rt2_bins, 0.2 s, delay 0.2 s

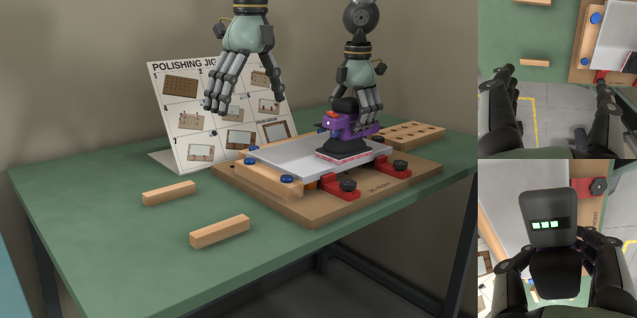R 416 0 147, -1 0 -100, -85 52 1, 46, tips 0 -34 145, 23 29 146, 0 29 147, -23 29 147. L 571 270 242, 0 0 -100, -51 -86 0, 126, tips 0 76 145, 23 -74 146, 0 -74 147, -23 -74 147. Base. Camera 305 958 405, 36 -86 -36, -92 -39 0

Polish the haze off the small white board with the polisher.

0 120 114 128 128 127 129 193 128 128 128 128 128 128 128 128 128 128 128 128 128 128 128 128 128 128 0 128 128 128 128 128 128 128 128 128 128 128 128 128 128 128
